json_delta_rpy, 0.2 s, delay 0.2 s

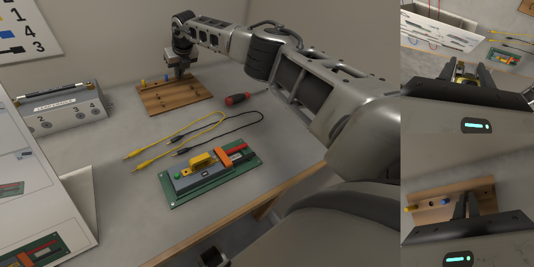R 701 -288 37, 41 -2 -91, -4 -100 0, 8. L 354 119 342, 0 0 -100, 0 -100 0, 50. Base. Head -30 47. Camera 109 -40 373, 59 -34 -73, -50 -86 0

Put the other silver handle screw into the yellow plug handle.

{"right": {"position": {"x": -7.4, "y": 3.0, "z": 33.7}, "rotation": {"roll": 0.0, "pitch": 0.0, "yaw": -1.5}, "grip": 0.00}}
